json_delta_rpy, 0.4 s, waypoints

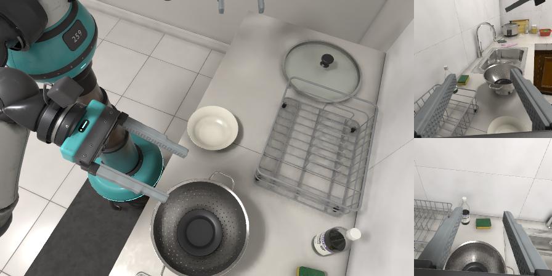R 450 -244 460, 94 5 -34, 5 -100 -1, 60. L 405 206 394, 39 -91 -13, -92 -39 -5, 80. Camera 545 -364 852, -15 43 -89, 92 39 3

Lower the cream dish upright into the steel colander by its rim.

{"right": {"position": {"x": -1.4, "y": 77.5, "z": -102.1}, "rotation": {"roll": 14.3, "pitch": 16.2, "yaw": -1.6}, "grip": 0.60}, "left": {"position": {"x": -0.1, "y": 0.2, "z": -0.1}}}
